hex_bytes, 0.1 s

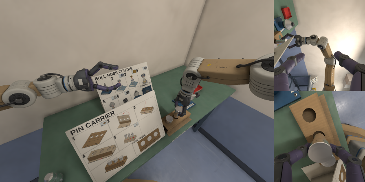R 255 499 378, 0 100 0, 12 0 -99, 31, tips 0 -23 145, 0 24 146. L -83 221 337, 96 0 26, 0 -100 0, 64, tips 0 41 146, 0 -40 147. Base. Head 3 41. Camera 610, 0 66 75, 100 0 0

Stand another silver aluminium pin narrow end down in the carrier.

800801886800800800DEB8008008008008008008008008008008008007D9800800800800800800800800800800800
